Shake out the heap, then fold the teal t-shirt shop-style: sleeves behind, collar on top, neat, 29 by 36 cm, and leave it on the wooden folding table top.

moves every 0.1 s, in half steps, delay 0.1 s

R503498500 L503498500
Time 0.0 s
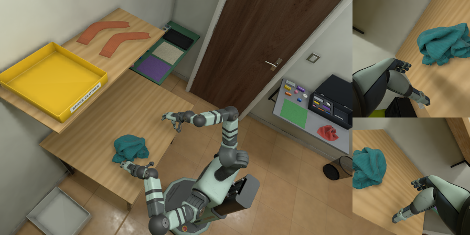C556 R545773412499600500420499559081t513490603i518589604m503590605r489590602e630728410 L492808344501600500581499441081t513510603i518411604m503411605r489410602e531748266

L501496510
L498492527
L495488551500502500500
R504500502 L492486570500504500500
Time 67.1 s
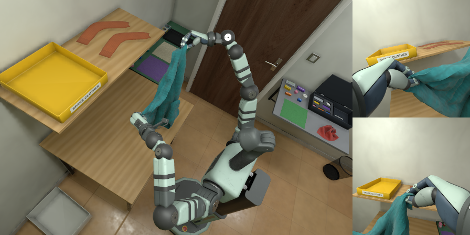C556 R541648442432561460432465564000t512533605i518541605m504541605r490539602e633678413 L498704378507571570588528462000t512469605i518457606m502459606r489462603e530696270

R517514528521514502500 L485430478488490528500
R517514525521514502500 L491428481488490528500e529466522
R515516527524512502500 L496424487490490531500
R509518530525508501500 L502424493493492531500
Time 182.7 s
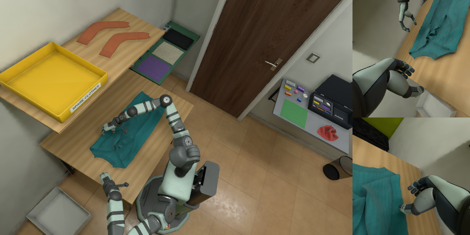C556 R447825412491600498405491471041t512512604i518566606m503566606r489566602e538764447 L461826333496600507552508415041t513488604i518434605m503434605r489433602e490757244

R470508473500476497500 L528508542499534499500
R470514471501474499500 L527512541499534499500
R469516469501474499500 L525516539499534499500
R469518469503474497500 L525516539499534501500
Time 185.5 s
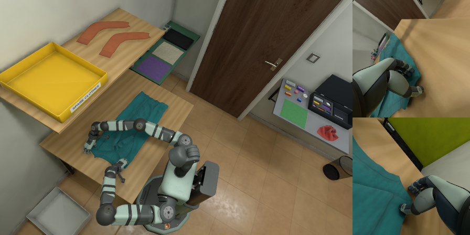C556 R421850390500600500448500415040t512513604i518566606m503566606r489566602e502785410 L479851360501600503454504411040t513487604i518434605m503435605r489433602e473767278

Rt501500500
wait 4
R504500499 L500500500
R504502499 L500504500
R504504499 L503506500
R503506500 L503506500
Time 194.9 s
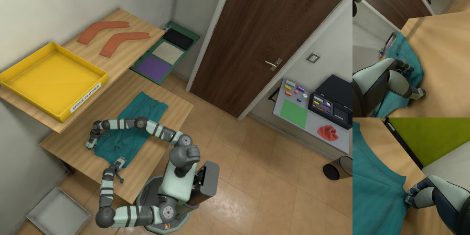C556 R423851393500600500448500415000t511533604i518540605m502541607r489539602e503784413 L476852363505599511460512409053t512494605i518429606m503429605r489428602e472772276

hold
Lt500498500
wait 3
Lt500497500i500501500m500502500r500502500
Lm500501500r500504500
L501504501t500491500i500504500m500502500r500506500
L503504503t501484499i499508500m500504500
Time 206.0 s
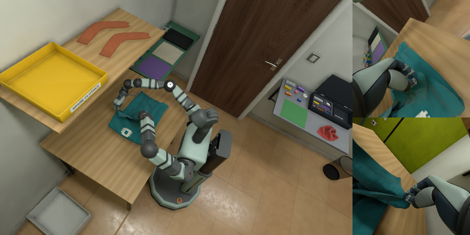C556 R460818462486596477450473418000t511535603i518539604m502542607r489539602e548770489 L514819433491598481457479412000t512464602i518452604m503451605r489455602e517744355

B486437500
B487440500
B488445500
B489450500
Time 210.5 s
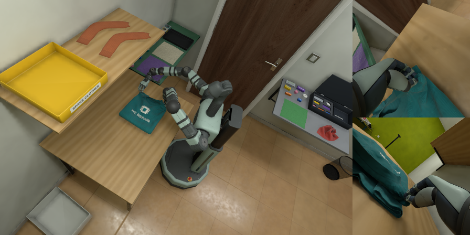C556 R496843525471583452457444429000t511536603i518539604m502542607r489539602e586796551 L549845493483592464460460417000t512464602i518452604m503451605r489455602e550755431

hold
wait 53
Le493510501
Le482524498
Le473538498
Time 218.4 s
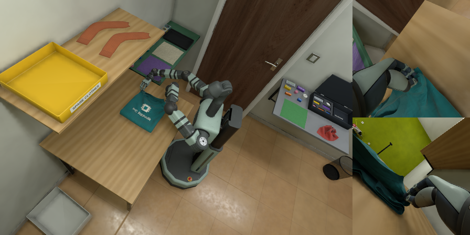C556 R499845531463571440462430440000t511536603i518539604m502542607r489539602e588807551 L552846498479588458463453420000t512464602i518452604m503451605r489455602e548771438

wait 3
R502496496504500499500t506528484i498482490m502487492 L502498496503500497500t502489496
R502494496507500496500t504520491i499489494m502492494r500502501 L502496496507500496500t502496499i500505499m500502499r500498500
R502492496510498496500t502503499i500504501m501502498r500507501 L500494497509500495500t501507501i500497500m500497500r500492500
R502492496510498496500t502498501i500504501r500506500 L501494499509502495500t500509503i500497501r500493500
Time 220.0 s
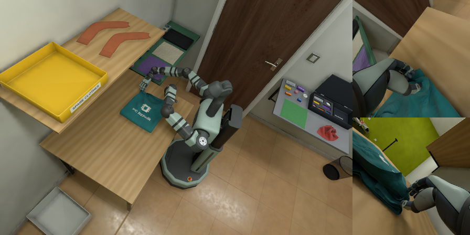C556 R499843531468578447460438433024t513521605i518557605m503558605r489558602e588800552 L553845498484593466460463416026t512480604i518441606m503442605r489441602e542772432

R514498515507502496500 L511500515506500497500
R516500520507502496500 L512500519509500497500
R518500522507500496500 L513498520509500497500
R515498519509500495500 L512498519507500496500
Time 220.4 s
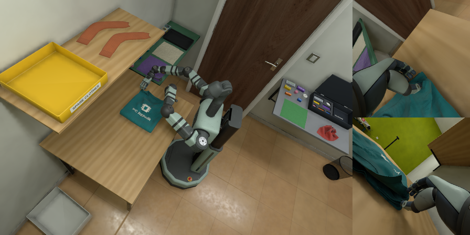C556 R501844535469581451457442431024t512521605i518557605m503558605r489558602e590798553 L554845501486594470459467415026t512480604i518441606m503442605r489441602e543773433

R513494517510500493500 L511494517509500495500
R514488515510502493500t500499500i500502500m500501500r500502500 L511490515512498495500m500499500
R511482512512502492500 L508484512514496495500
R508476509514504492500m500501500 L507480507516496494500t500501501i500499500r500499500
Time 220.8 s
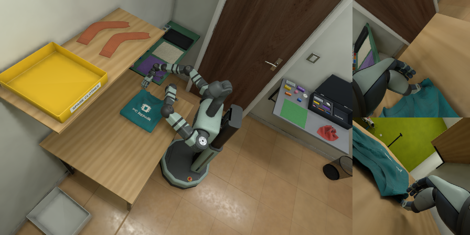C556 R504843539473586456455448427024t512521605i518558605m503558605r489558602e591793554 L557844506489596476459474413026t512480604i518441606m503441605r489441602e542774433

R507472505516504491500t500499500i500501500m500502500r500501500 L503476503516496494500m500499500
R507472505516504491500t500499500 L501472499516496494500t500502500i500498500m500499500r500498500
R504470502513506491500t500498500i500501500r500501500 L502472496514494495500
R503470500513508491500m500501500 L499472493513492493500t500500499i500500499r501500500
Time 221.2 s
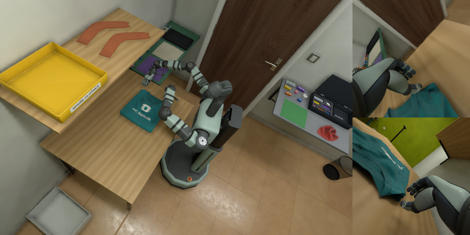C556 R505838542477591466449459424027t512520605i518559605m503560605r489560602e592784555 L557840508494599487460485409028t512481605i518440606m503440605r489440602e538775428

R503470497513508491500t500498500i500502500m500501500r500502500 L497472491512492495500t500501500i500499500m500499500r500499500e481512474
R502470496513506491500 L495470488513492496500e481510471
R502468496513506491500t501498500i500502500m500502500r500502500 L496470487513492496500t500502500i500498500m500498500r500498500
R503470497513508491500 L496472487512494495500
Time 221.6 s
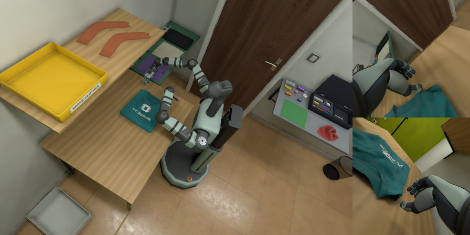C556 R506833542482595476443470424030t512518605i518561605m503561605r489562602e593775554 L557834507498600496465495406030t512482604i518439605m503439605r490439602e534776421

R503476497510506493500 L499478490510494496500i500499500
R501482499507504496500t500499500 L500484494506496497500
R501488499 L500492497504498499500
R501494499501502499500
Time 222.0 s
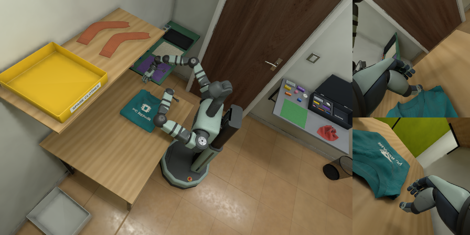C556 R506828542486598484438479425033t513517605i518562605m503562605r489563602e594769552 L556829505501600503469503405033t512483604i518438605m503438606r490437602e532776416

R503498497 L502498496500500500500
hold
hold
R510494502500506500500t500499500i500502500m500501500r500502500 L491494487503492500500t501502500i500499500m500498500r500499500
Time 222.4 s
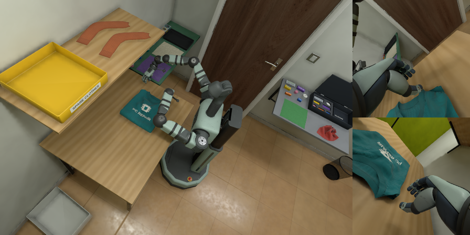C556 R506827542487598484437479425033t513516605i518562605m503562605r489563602e594768552 L556829505502600503470503405033t512483604i518438605m503438606r490437602e531776416

R522488506500512500500 L480488475503484500500
R535482511500520500500t500495500i500505500m500505500r500505500e550496522 L468482459506476500500t500505500i500495500m500495500r500495500
R545478513501526501500t500498500i500501500m500501500r500501500 L460476448507470502500t500502500i500499500m500499500r500498500
R550476516501530501500t500496500i500503500m500504500r500503500 L454474442508466500500t500504500i500496500m500497500r500496500
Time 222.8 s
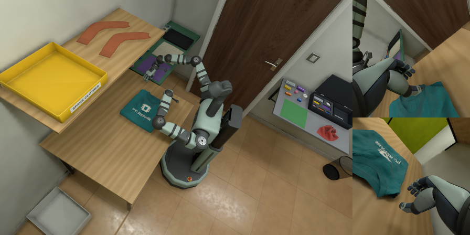C556 R510826544486598485431479431037t513515605i518565605m503564605r489565602e600767555 L552827501501600506480506402037t513485604i518436605m503435606r490436602e529776409

R549476517501530499500t500499500i500501500m500501500r500501500 L453472443507466499500t500501500i500499500m500499500r500499500e487500433
R545478516501530499500t500496500i500504500m500504500r500504500 L451476444507466499500t500504500i500495500m500496500r500496500
R543482514500530500500t500499500i500501500m500501500r500501500 L450478443506466500500t500501500i500499500m500499500r500499500
R539484510500526500500t500496500i500504500m500504500r500504500 L453480440506468500500t500504500i500496500m500496500r500496500
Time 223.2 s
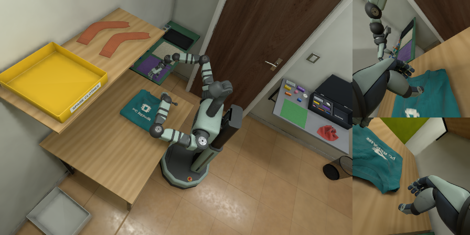C556 R520821548483598489417480448043t513512605i518567605m503567605r489568602e616767559 L541822490499599511505511401043t512488604i518433605m503433606r490432602e526775394

R534484507500522500500t500499500i500501500m500501500r500501500 L451484436504470502500t500501500i500499500m500499500r500499500
R524488502500518500500t500495500i500504500m500504500r500504500 L447488432504472502500t500505500i500496500m500496500r500496500e502506435
R518492499500516500500t500499500i500501500m500501500r500501500 L445492429501474501500t500501500i500499500m500499500r500499500
R516492496501516499500t500496500i500504500m500504500r500504500 L445494429501476501500t500504500i500496500m500496500r500496500
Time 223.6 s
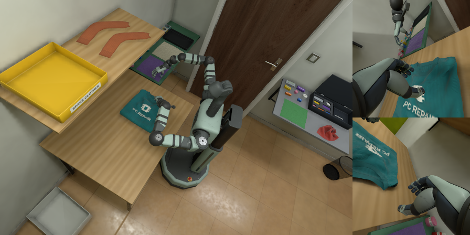C556 R527818550481598492410479463048t512509605i518570605m503570605r489571602e626770561 L530818477495599514527515405049t512491604i518430606m503430606r490430602e526774380

R517492498501516499500t500498500i500501500m500502500r500501500 L447494429501476501500t500501500i500499500m500499500r500499500
R517492498501516501500t500495500i500505500m500505500r500505500 L447494429501474501500t500505500i500496500m500496500r500496500
R517494498500516500500t500498500i500501500m500501500r500501500 L446494427501474501500t500502500i500499500m500499500r500499500e516508444
R516492499500516500500t500496500i500504500m500504500r500505500 L447494429501476501500t500504500i500496500m500496500r500496500e518510445
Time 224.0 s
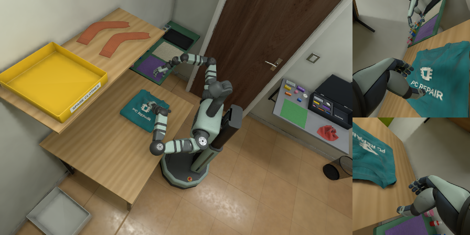C556 R530817550480598495406479474055t512505605i518573606m503574605r489574602e631772562 L518817462492599514544516412055t512494604i518427606m503427606r490427602e529775366

R514492498500516500500t500498500m500502500r500502500e511518503 L446494430501476501500t500501500i500499500m500499500r500499500e517510451
R516492496500516500500t500495500i499505500m500505500r500505500e508518503 L445494429501474501500t500504500i500496500m500495500r500495500
R517494498500516500500t500498500i499502500m500502500r501502500e510514502 L447494429501474501500t500502500i500499500m500499500r500499500
R517492498501516501500t500495500i500504500m500505500r501504500e510514502 L447494429501476501500t500505500i500496500m500496500r500496500
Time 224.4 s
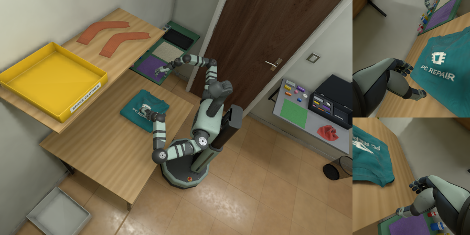C556 R533816550480598496403479485063t512502605i518577606m503577605r489578602e634776562 L507816447489598514559518421061t512497604i518424606m503424606r490424602e533777355

R517492498503516500500t500498500i500502500m500502500e507512502 L447492429501476501500t500502500i500498500m501499500r500499500
R517494498501516499500t500495500i500505500m500505500r500505500e504510502 L446494430501474501500t500504500i500495500m501495500r500495500
R516492499500516500500t500498500i500502500m500502500r500502500 L445494429501474501500t500501500i500498500m500498500r500498500
R516494499500516500500t500495500i500505500m500505500r500505500 L446494430501476501500t500504500i500496500m500495500r500495500
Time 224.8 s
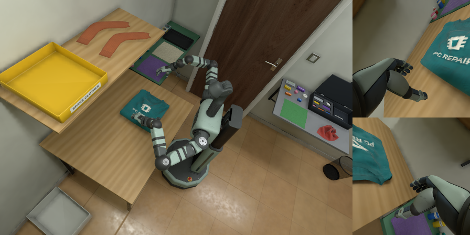C556 R536815550479598500402479497071t512497605i518582606m503581605r490582603e636779563 L495815432486598512572519434068t512501604i518420606m504421606r490420602e538778346

R516492499500514500500t500498500i500502500m500503500r500502500 L449494433501476501500t500502500i500499500m500498500r500498500
R514494498500512500500t501495499i500505499m500505500r500505500 L460494445501480501500t501505500i500496500m500495500r500495500
R511496498500510500500t501496499m500505500r500505499 L469494458501484501500t501506499i500494499m500493500r500494500
Ri500503499 L485498478
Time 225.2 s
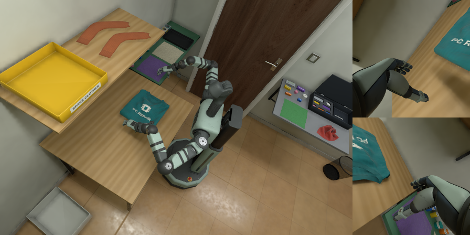C556 R539814550479598502402479507080t512493604i518586605m503586605r490586603e638781563 L484814419483598511582520447076t512505604i518416606m503416606r489416603e542779341

Lt500503499
hold
Lr500499500
hold
hold
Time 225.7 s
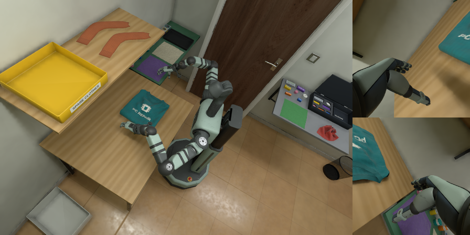C556 R539814550479598502403479509081t513489603i518589604m503590605r490590602e638781563 L482814416482598510584520450081t513510603i518412605m503410606r489410602e542779340

L501498499
hold
R503500500
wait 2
R501498499
B498501497
B488504488
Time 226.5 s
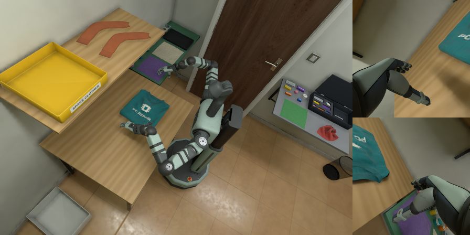C556 R539814550479598502403479509081t513489603i518589604m503590605r490590602e638781563 L482814416482598510584520450081t513510603i518412605m503410606r489410602e542779340

B473509474
B459514460
B451517452
B447518449
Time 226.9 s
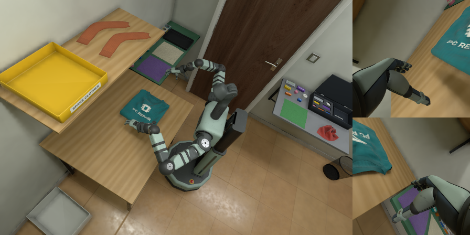C556 R561814551480598504404479518081t513489603i518589604m503590605r490590602e656781556 L492814422483598512579520443081t513510603i518412605m503410606r489410602e545779340

B450518451
B459515458
B472510471
B487504487
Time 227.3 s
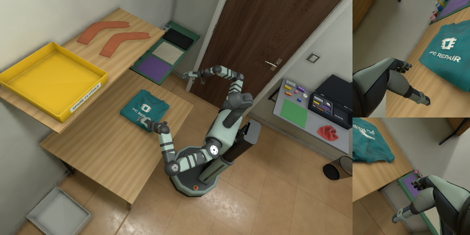C556 R594814546480598507407479530081t513489603i518589604m503590605r490590602e690781538 L508814427485598514571521433081t513510603i518412605m503410606r489410602e550779341

hold
hold
hold
hold
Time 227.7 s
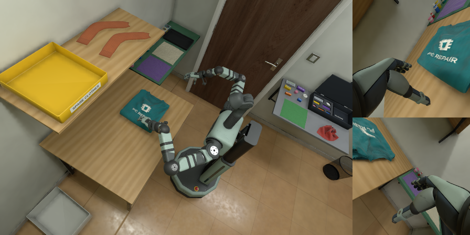C556 R595815546481598507407480532081t513489603i518589604m503590605r490590602e695781535 L508815428485598514570520432081t513510603i518412605m503410606r489410602e551779341

hold
hold
hold
hold
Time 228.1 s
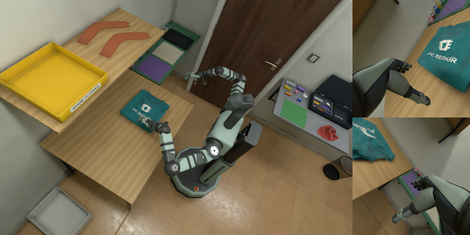C556 R596814545480598507407479531081t513489603i518589604m503590605r490590602e695781535 L509814428485598514570521432081t513510603i518412605m503410606r489410602e551779340

hold
hold
hold
hold
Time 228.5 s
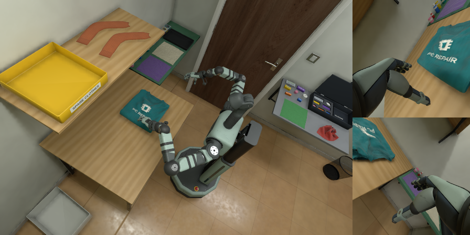C556 R596814545480598507407479531081t513489603i518589604m503590605r490590602e695781535 L509814428485598514570520432081t513510603i518412605m503410606r489410602e551779340

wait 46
B503499502
B512497507
B525493514
B537490521
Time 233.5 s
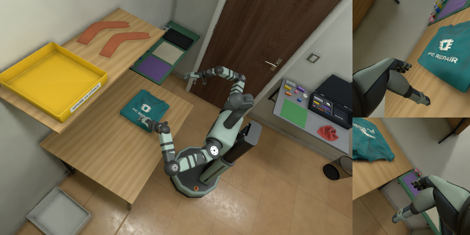C556 R595814546480598507407479531081t513489603i518589604m503590605r490590602e692781536 L508813427485598514571521432081t513511603i518412605m503410606r489410602e550779341

B546488526
B549487528
B547487527
B540489523
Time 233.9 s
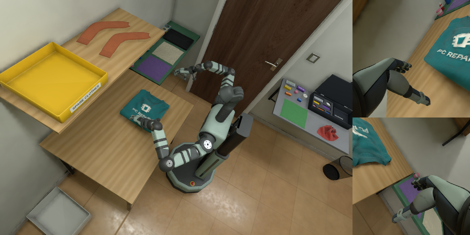C556 R571814555480598505405480524081t513489603i518589604m503590605r490590602e670781551 L493814431484598513575520437081t513511603i518412605m503410606r489410602e542779346

B529493517
B515496509
hold
hold
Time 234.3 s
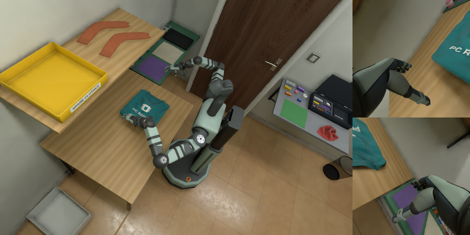C556 R553815559480598504404480519081t513489603i518589604m503590605r490590602e653781561 L482814431484598512579520441081t513511603i518412605m503410606r489410602e536779349

hold
hold
hold
hold
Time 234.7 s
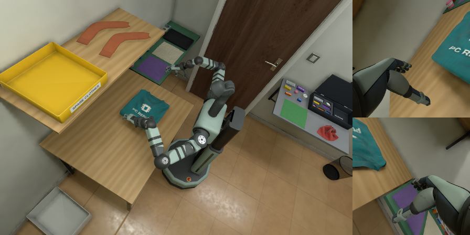C556 R555814559479598504404479519081t513489603i518589604m503590605r490590602e653781561 L484814431483598512578521441081t513511603i518412605m503410606r489410602e536779349

hold
hold
hold
hold
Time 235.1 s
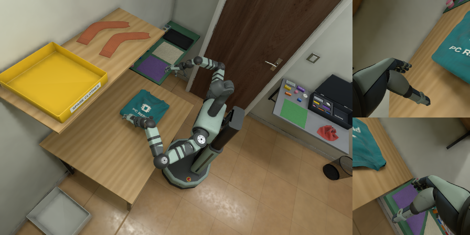C556 R554814559480598504404479519081t513489603i518589604m503590605r490590602e653781561 L483814431483598512578521441081t513511603i518412605m503410606r489410602e536779350

hold
R494502497501494501500t500501500r500499500 L512500510499506499500t500499501i500499500m500501500r500501500
R486504494500490503500t500506502i500497501m501498500r500497500 L525502521496514498500t500497501i500501500m500503499r500503500
R475508491498482504500t500501501i500499501 L538504535494524497500
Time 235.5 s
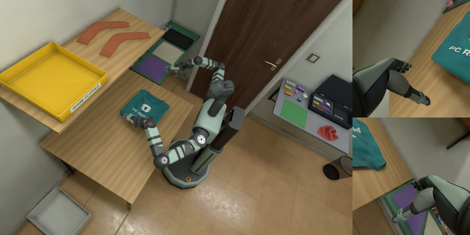C556 R553814559479598504404479516081t513490603i518589604m503590605r490590602e653781561 L485814432484598512577520439081t513510603i518412605m503411606r489410602e535778351

R468510489498478507500t500503501i500496501m500495500r500496500 L548506546494530497500i499502501m500501500r500501500
R462510489498476507500t500507502m500499500 L552506550494532497500t500498500i500502500m500503500r500503500
R462510489498474507500t500515502i500495501m500498500r500496500 L553504552493532495500t500497500i500503500r500501500
R462510486500474508500t500501500i500501499m500498500 L555504550493532495500t500497501i500502501m500501500r500504500
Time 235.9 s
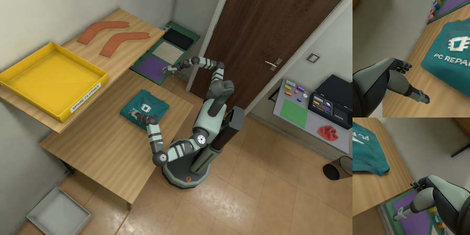C556 R547816557475597500403475504078t513494605i518583606m503586605r490586602e650779561 L493816441488599511565516425081t513507604i518414605m503413605r489413603e533777354

R462512486500476508500t499499499i500502499m500496500r500496500 L555506550493532495500t500491501i500505501m500502500r500505500e482498536
R462512486498476507500m500495500 L552506550493534495500t500497500i500504500m500503500r500502500e480502540
R464510487498474507500t500501499i500503498m500495500r500496500 L552506550493534495500t500498500i500501500m500501500r500503500
R464510487498474507500m500496500 L552506550493532495500t500493500i500503500m500503500r500504500
